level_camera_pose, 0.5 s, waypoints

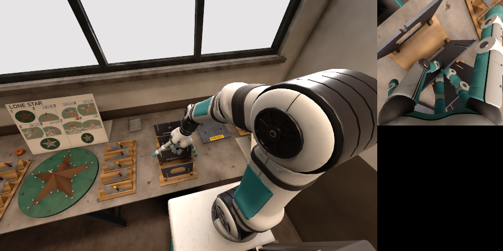R -71 625 371, -38 92 -9, -22 0 97, 0, tips 0 -8 146, 108 -35 134, 6 6 147, -6 6 147, -108 -35 133. Base. Camera 750, 0 76 65, 100 0 0
R482656343462592491478500597000t500500500i500500500m500500500r500500500l500500500 B500500500

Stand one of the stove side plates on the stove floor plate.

R482652343462592491478500597015t500523482i492503507m486481482r514481484l511504508
